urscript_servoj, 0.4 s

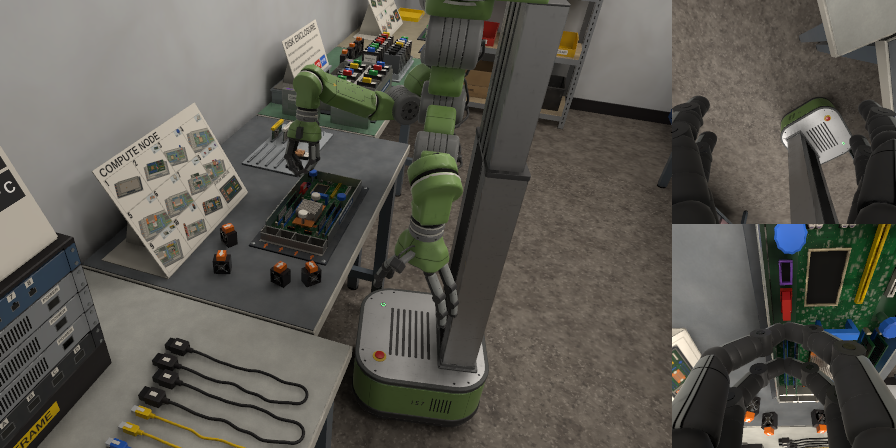R joints -26 -7 35 87 143 133 -6, 435 36 94, 5 25 -97, -98 21 0, 0, tips 18 -4 144, 18 5 146, -18 5 145, -18 -5 145. L joints 85 -15 76 55 68 -157 127, 114 607 179, 0 0 -100, 81 -58 0, 126, tips 18 74 147, 18 -74 147, -18 -74 147, -18 74 147. Torso joints 757. Base. Camera 197 1362 863, 8 -81 -58, -99 -13 4
servoj([-0.4616, -0.1249, 0.6038, 1.5205, 2.4972, 2.3143, -0.1124]) # right
rq_move(255) # right
set_thumb([0.018, -0.004, 0.144]) # right
set_index([0.018, 0.005, 0.146]) # right
set_middle([-0.018, 0.005, 0.145]) # right
set_ring([-0.018, -0.005, 0.145]) # right
servoj([1.4909, -0.2666, 1.3269, 0.9649, 1.1878, -2.7395, 2.2151]) # left
rq_move(0) # left
set_thumb([0.018, 0.074, 0.147]) # left
set_index([0.018, -0.074, 0.147]) # left
set_middle([-0.018, -0.074, 0.147]) # left
set_ring([-0.018, 0.074, 0.147]) # left
set_torso([0.757])
set_base([0.000, 0.000, 0.0000])

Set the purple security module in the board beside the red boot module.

servoj([-0.2450, -0.1162, 0.6415, 1.4881, 2.5042, 2.3396, -0.3394]) # right
rq_move(210) # right
set_thumb([0.018, -0.020, 0.145]) # right
set_index([0.018, 0.020, 0.147]) # right
set_middle([-0.018, 0.020, 0.147]) # right
set_ring([-0.018, -0.020, 0.147]) # right
